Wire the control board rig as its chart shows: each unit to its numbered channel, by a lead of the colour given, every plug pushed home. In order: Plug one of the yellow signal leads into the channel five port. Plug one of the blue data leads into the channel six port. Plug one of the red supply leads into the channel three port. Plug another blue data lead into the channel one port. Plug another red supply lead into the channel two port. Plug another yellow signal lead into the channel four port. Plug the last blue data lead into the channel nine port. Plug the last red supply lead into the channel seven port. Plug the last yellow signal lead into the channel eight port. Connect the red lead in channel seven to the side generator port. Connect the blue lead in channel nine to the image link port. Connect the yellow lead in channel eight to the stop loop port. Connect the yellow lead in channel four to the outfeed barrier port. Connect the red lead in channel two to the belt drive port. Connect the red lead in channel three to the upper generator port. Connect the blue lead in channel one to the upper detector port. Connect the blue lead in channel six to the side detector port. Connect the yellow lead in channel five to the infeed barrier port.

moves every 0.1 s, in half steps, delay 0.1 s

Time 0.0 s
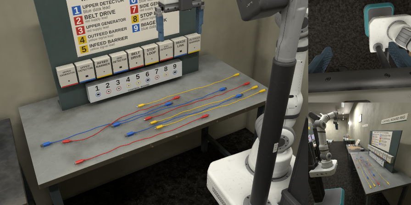C533 R513587471500600500593500538110e593575466

hold
R500504500
R500516500e500518500
R500534500e500536500
R500548500e502546501
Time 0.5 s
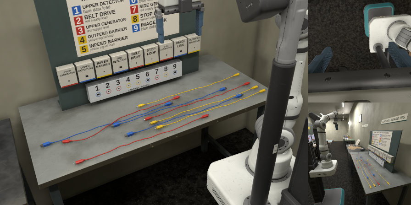C533 R513589471500600500593500538110e593576466

R500556500e506544500
R500550500e504544500
R500544500e500544500
R500542500e500544500
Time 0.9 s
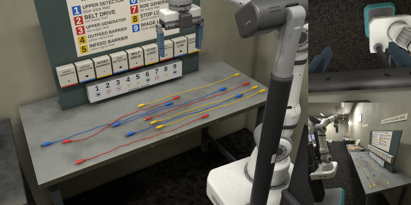C533 R513600471500600500593500538110e594586466

R500542500e500544500
R500540500e498544499
R500530500e493544502
R500516500e494528500
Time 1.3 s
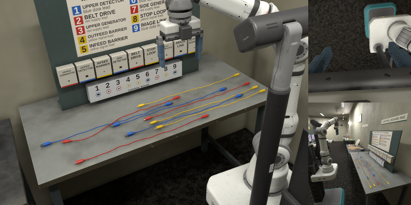C533 R513609471500600500593500538110e594595466

hold
hold
hold
hold
hold
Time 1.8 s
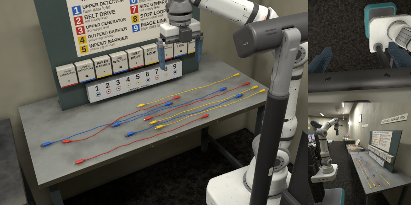C533 R513610471500600500593500538110e593598466

B497500507
B493500521
B487500541
B483499560
R499500497 B478499577
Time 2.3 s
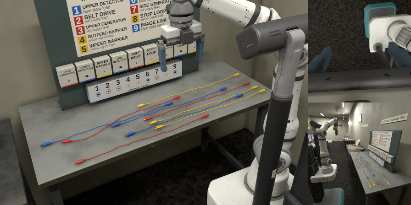C533 R514610466500600500591500541110e594598463

B477498591
R499500497 B475498600
B476498605
B478497602
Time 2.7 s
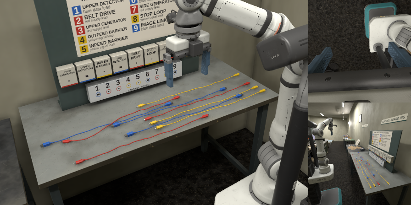C533 R517610443500600500584500554110e596598454

B481496594
B485495576
B490494556
B495493534
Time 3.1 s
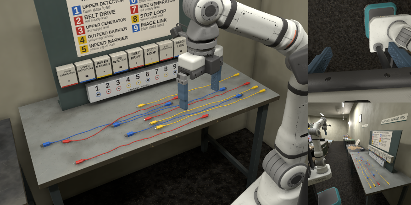C533 R523610418500600500572500570110e598598444

R499500504
R500500506
hold
hold
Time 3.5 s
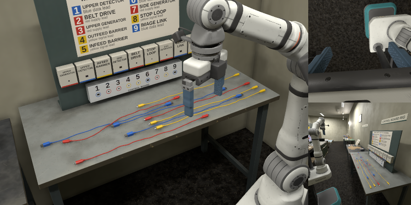C533 R524610414500600500568500573110e598598443

hold
hold
B500500500
B504500501
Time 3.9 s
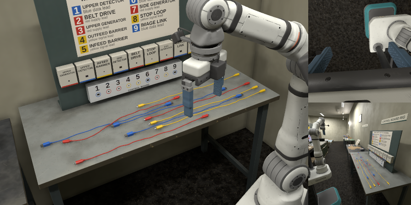C533 R524610414500600500568500573110e598598443

B511500503
B519500506
B528500510
B537501515
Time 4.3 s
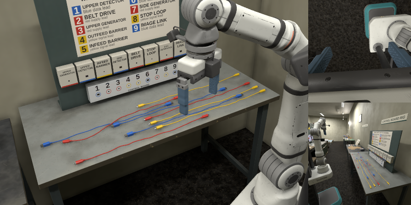C533 R520610417499600500568500573110e594598447

B544501520
B549502526
B554503530
B557503532
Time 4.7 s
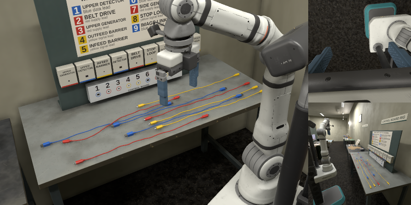C533 R507610428499600500567500574110e581598458

B557504531
B555504530
B553505527
B548505523
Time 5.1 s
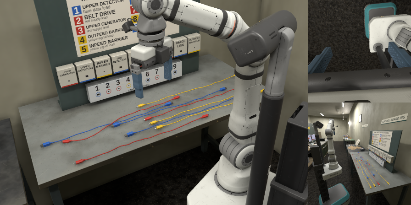C533 R491610438500600500563500578110e563598473

B541505519
B534505513
B525505506
B516505500
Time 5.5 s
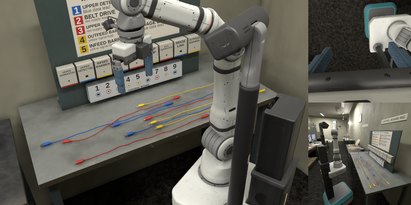C533 R479610445500600500559500581110e549598483

hold
hold
B500500500
E490500
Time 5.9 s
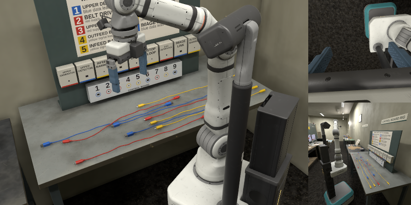C533 R476610446500600500558500581110e546598485

E464500
E431499
E401498
E387498
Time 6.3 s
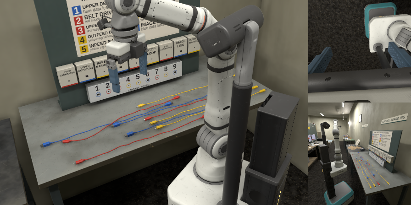C533 R476610446500600500558500581110e546598485

E394499
E421499
hold
hold
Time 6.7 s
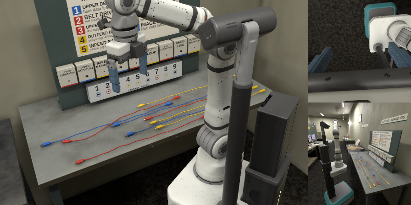C533 R476610447500600500558500581110e546598485

hold
hold
hold
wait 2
R500510519500498500460
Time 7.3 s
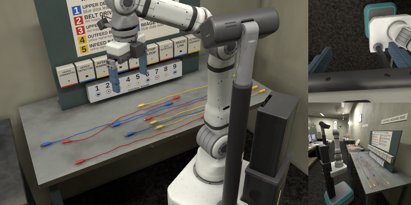C533 R476610447500600500558500581110e546598485

R502520539501494503460
R503528562503490505460
R502534575504488506460
R501542587504484506460
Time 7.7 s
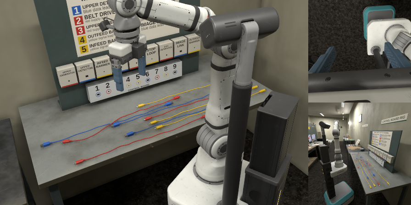C533 R476613454498600501555500584091e551598488

R502548596504482508460
R502550600504482508460
R502550602506482508460
R500550601506482508467
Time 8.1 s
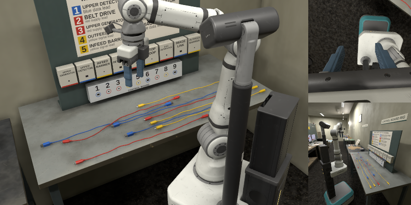C533 R477623473493600502544501590055e564600489

R502550602505482510500
R502550602503482509500
R500550601504482508500
R500550601506482508500
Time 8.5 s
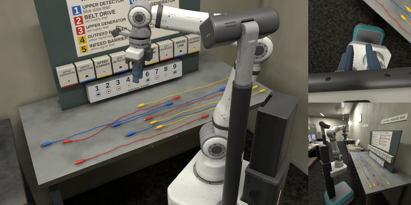C533 R477634493487599503532501595022e573602483

R500550601505482510500
R502548602503482509500
R502550602503482509500
R499550603503482509500
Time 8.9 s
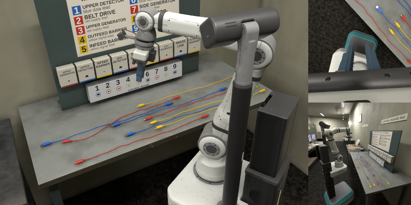C533 R477644514481598503519501598022e571602474

R502550602503482509500
R500550601504482508500
R500552601504482508500
R500550601501480509500
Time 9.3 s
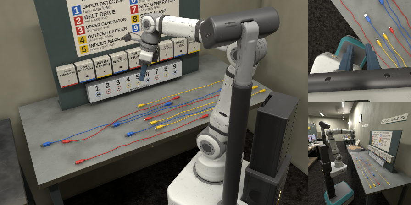C533 R477654534474597501506501600022e561600472

R502550602501480509500
R502550602501482509500
R500552601501482509500
R500552601501482509500
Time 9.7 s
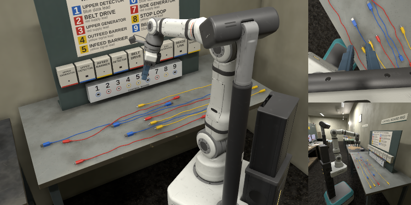C533 R477665555468595497492501600022e549598481

R501554599499482508500
R499556597499482508500
R499562592499482508500
R495572585499482508500
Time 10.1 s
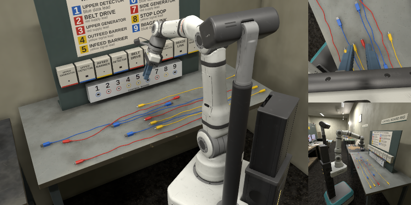C533 R477676575464593491479501598022e539599500

R493578578499482508500
R492584569499482508500
R490590562499484510500
R488592555497484509500
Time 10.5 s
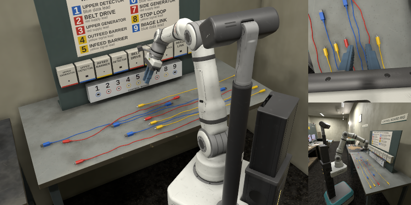C533 R476692591460590485466501594022e533605520

R487590551497484508500
R489582545498484506500
R492572537498486506500
R492554529499492504500
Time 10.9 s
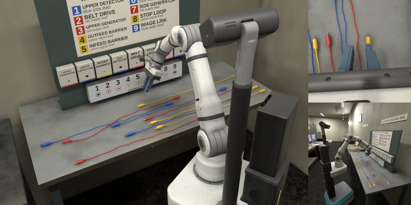C533 R473710602457588478455501589022e527615538

R495540522501496503500
R499520510
hold
R500500500500500500500
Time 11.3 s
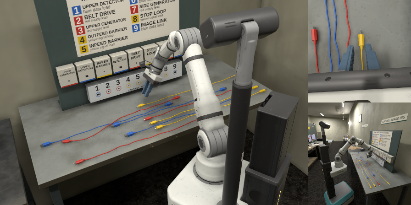C533 R472719607456587475451500587022e525621546

hold
R498502499
R494512498
R489526496500502500500
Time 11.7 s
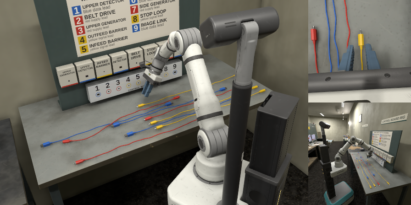C533 R472719607456587475451500587022e525621546

R484540492500504500500
R480546491500504500500
R480542491
R484536492
